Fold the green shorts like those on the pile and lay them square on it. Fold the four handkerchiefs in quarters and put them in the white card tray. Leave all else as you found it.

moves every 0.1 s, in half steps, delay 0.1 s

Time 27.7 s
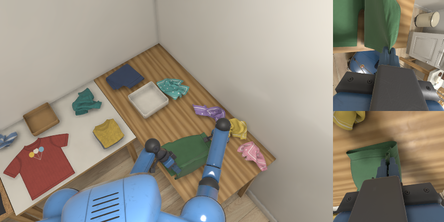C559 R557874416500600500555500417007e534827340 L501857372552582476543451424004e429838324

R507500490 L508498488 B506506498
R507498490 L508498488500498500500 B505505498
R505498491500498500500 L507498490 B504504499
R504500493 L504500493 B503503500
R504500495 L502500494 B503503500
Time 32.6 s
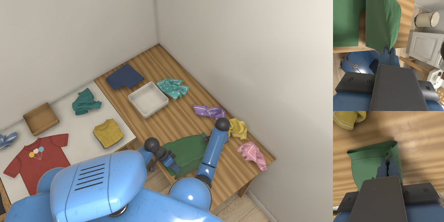C559 R557874416500600499555500417007e526833345 L499857373551582475543450425004e420841334

R482494522497500497500 L468496541494502500500
R481496524497498497500 L467500543493504502500
R483502522495500496500 L467506543493504502500
R483504522495500496500 L470510541491502502500
R483506522497500497500 L470514541491502502500
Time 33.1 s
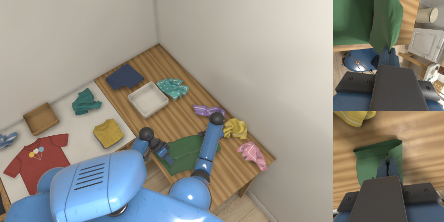C559 R552874422503600495555494417007e525830350 L491857385550581467541445427004e420839341

R483508522497500497500 L470516541493502502500
R484510520497500497500 L468520539493502502500
R485512519497500497500 L471524538493504502500
R484514520495500496500 L473526536493504502500
R486516519495500496500 L475528537493502502500
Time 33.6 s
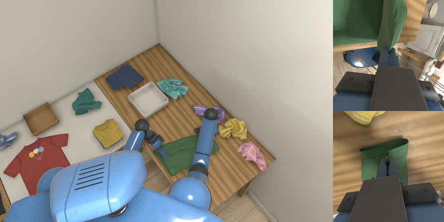C559 R548877428506599491555489417008e523827356 L483863396547578460540440431004e420836349

R486516519497500497500 L474532534491502502500
R487520517497500497500 L474536532491502502500
R489520516495500496500 L479538530493504502500
R490522514495500496500 L480540526493504504500
R490522512497500497500 L481542524493502504500
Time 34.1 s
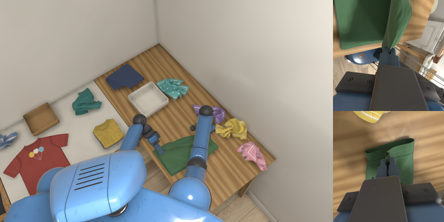C559 R544883434510598486555483418008e522821364 L476874405544575451539435435004e420830360

R491524510497500497500 L483546522493502502500
R493526511497500497500 L486548519491502502500
R493528509495498496500 L489550516491502502500
R496526507495498496500 L492550512493504502500
R496522505497500497500 L493540509495504503500
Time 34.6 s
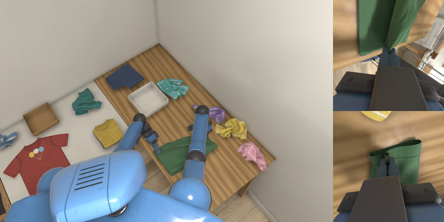C559 R542890436512597481555478419008e521815370 L472887410542572444539430440004e422823369

R498516501 L495528503495502503500
R500506500 L498514499
hold
L499500498
hold
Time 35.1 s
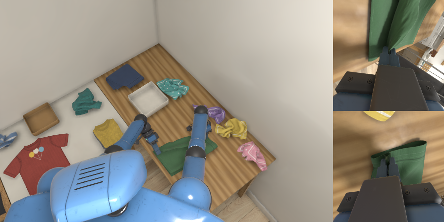C559 R542893437513597481554476419008e521811373 L472892411540571442539429441004e424814378

hold
hold
R500500500498500499522 L500500500500500500526
hold
hold
hold
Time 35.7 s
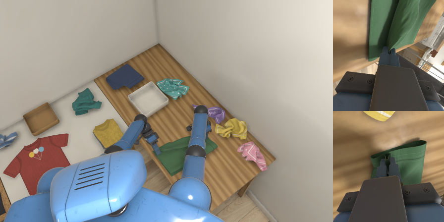C559 R542893437513597480554476420016e521810374 L472892411540571442539429441008e424815378

hold
hold
hold
R498500501502500501500 L499496502502500501500
R497500503504500501500 L497494503503500503500
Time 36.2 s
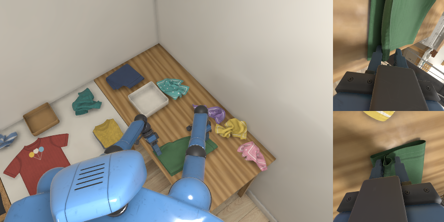C559 R542893437513597480554476419030e521811374 L472892411540571442539429441030e424815377

R495498505507500504500 L495496505509500507500
R493498509511500507500 L493498509512500508500
R490498514512500510500 L490498514516500511500
R486498519516500511500 L486496521519500514500
R483498524518500511500 L483496524521500514500
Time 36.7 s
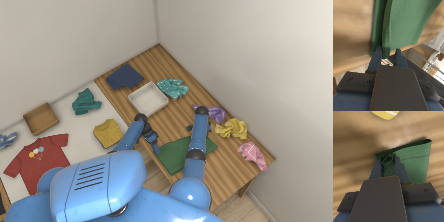C559 R540893439509599487555485418030e521814371 L470891414535578449543438435030e423820372

R482494526516500511500 L483496524521500514500
R483482524516500511500 L483486522519500514500
R484470520514500510500 L486476521517500513500
R490460514511500507500 L490464514514500510500
R495454509507500506500 L494456507509500507500
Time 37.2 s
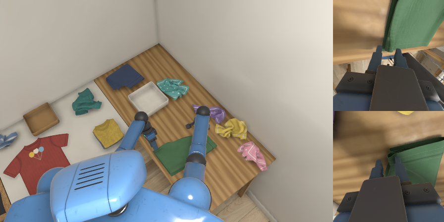C559 R535889446498600502556503417030e521818367 L465888420524591465550458425030e422825367

R497460503503500503500 L497460503505500504500
R498472499 L499470502
R498486499 L500486500
L500496500
R500498500
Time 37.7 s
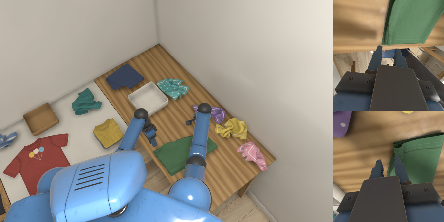C559 R534880447496600506556507417030e521820365 L465879421521593470552463423030e422826365

hold
R501500498500498500524 L498498499500498500530
R503500497500492500500 L496498499501492498500
R506500493500484500500 L494498500502484499500
R507500491499474498500 L492498500504474501500
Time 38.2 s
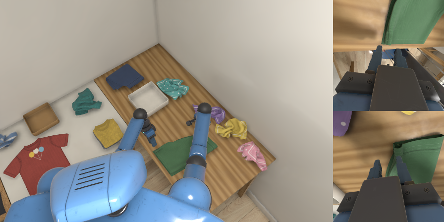C559 R535880446496600505559507420043e521820365 L464879421523593471555463425031e422827365

R510500488499468498500 L490496499504466499500
R510500486499466498500 L486494498504464499500
R510500486499464498500 L485494500504464499500
R511498489499464498500 L485496502504464499500
R511500489497464497500 L485496500504464499500
